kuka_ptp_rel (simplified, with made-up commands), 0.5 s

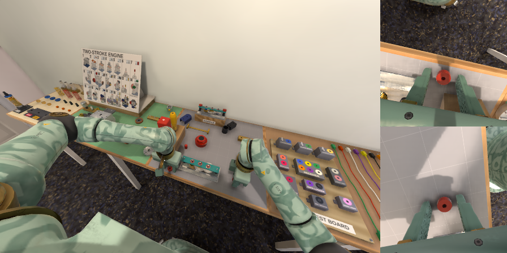R joints 38 11 -44 99 153 145 82, 435 -78 16, -1 1 -100, -100 1 1, 41. L joints 71 51 -92 119 91 -94 99, 385 210 18, 0 0 -100, 0 100 0, 41. Torso joints 302. Base. Head 20 45. Camera 157 28 560, 66 24 -71, 34 -94 0

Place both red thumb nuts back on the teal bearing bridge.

R: PTP_REL {A1 -0.02, A2 -0.11, A3 -0.31, A4 -0.26, A5 -0.42, A6 -0.06, A7 0.09}
R: GRIP(1.3)
L: PTP_REL {A1 -0.04, A2 -0.33, A3 -0.28, A4 -0.39, A5 0.02, A6 -0.33, A7 0.16}
L: GRIP(1.2)
